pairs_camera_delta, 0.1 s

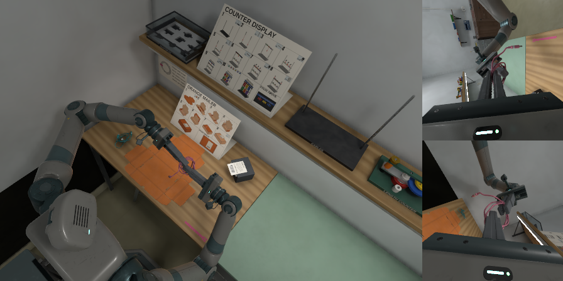R -110 122 1235, -76 -58 29, 44 -79 -43, 0. L -114 98 1205, 67 74 4, -39 30 87, 6. Base. Camera 2308, 11 -56 -82

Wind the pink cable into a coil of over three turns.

R: position x=+2 y=+1 z=-3 rotation rx=+8.7 ry=+6.7 rz=-3.4 | L: position x=+0 y=-1 z=+0 rotation rx=-0.2 ry=+0.0 rz=+0.0 grip=-6 | base forward=+0 left=+0 turn_left=+0.0
